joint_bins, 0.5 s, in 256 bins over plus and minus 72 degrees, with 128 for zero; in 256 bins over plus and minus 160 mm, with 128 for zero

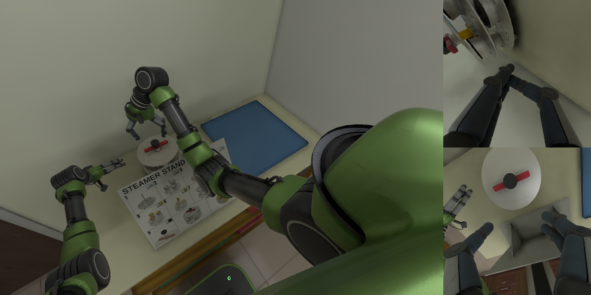R joints -8 42 89 37 -107 134, 663 -80 295, 0 0 -100, -30 -95 0, 80, tips 0 -49 145, 12 48 147, -12 48 147. L joints 0 32 60 12 -61 -89, 771 98 91, 41 -77 -50, 31 63 -71, 0, tips 0 -9 135, 12 -13 156, -12 -12 156. Torso joints 679. Base. Head -33 51. Camera 99 -41 838, 52 -34 -78, -54 -84 0

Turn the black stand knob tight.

done
